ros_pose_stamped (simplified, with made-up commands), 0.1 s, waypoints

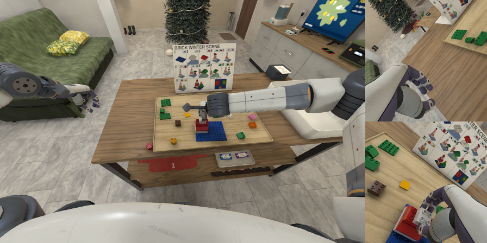R 526 -58 895, 1 0 -100, 99 10 1, 25, tips 14 25 124, 24 65 124, 5 65 123, -10 43 56, -22 42 51. L 467 429 991, 0 0 -100, -99 17 0, 16, tips 15 -31 124, 24 -62 126, 6 -62 125, -10 -40 66, -22 -39 60. Base. Head 5 51. Camera 123 7 1364, 62 6 -78, 9 -100 0
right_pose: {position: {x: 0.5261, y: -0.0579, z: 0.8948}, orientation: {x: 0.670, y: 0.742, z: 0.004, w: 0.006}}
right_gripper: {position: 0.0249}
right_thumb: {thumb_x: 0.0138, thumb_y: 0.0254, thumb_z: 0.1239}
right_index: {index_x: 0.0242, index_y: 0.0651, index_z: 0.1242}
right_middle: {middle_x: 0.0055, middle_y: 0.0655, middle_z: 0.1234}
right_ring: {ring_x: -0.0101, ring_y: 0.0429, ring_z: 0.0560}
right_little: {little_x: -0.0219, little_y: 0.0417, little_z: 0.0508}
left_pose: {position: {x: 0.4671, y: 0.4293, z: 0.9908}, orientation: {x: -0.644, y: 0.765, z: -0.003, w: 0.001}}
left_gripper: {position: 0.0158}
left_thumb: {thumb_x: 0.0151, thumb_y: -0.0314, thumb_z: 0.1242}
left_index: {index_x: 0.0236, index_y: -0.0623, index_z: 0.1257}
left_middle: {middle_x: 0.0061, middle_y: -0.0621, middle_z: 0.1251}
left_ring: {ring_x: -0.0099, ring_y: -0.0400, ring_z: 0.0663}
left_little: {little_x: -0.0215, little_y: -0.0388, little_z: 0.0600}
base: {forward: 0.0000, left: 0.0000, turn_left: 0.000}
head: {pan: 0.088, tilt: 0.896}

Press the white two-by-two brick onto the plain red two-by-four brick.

right_pose: {position: {x: 0.5249, y: -0.0591, z: 0.8929}, orientation: {x: 0.670, y: 0.742, z: 0.002, w: 0.002}}
right_gripper: {position: 0.0113}
right_thumb: {thumb_x: 0.0148, thumb_y: 0.0375, thumb_z: 0.1219}
right_index: {index_x: 0.0232, index_y: 0.0602, index_z: 0.1233}
right_middle: {middle_x: 0.0055, middle_y: 0.0606, middle_z: 0.1225}
right_ring: {ring_x: -0.0102, ring_y: 0.0431, ring_z: 0.0559}
right_little: {little_x: -0.0212, little_y: 0.0409, little_z: 0.0515}
left_pose: {position: {x: 0.4686, y: 0.4293, z: 0.9904}, orientation: {x: -0.644, y: 0.765, z: -0.002, w: 0.000}}
left_thumb: {thumb_x: 0.0154, thumb_y: -0.0317, thumb_z: 0.1245}
left_index: {index_x: 0.0236, index_y: -0.0622, index_z: 0.1257}
left_middle: {middle_x: 0.0061, middle_y: -0.0629, middle_z: 0.1257}
left_ring: {ring_x: -0.0100, ring_y: -0.0399, ring_z: 0.0661}
left_little: {little_x: -0.0214, little_y: -0.0394, little_z: 0.0597}
base: {forward: -0.0001, left: 0.0000, turn_left: 0.000}
head: {pan: 0.093, tilt: 0.896}
